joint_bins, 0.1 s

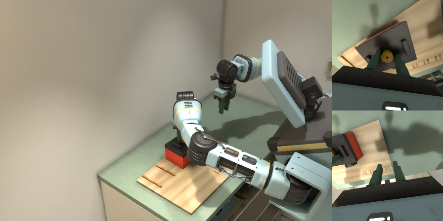R joints 133 28 -83 92 104 -103 -104, 510 -115 1076, 1 2 -100, -16 -99 -2, 30. L joints 129 15 -94 68 -80 93 3, 600 86 998, 1 1 -100, -77 -64 -1, 41. Torso joints 391. Base. Camera -110 1240 2031, 48 -69 -54, -83 -56 -3

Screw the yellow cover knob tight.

128 128 128 128 128 128 128 70 129 128 127 128 129 127 171 95 128 128 128 128
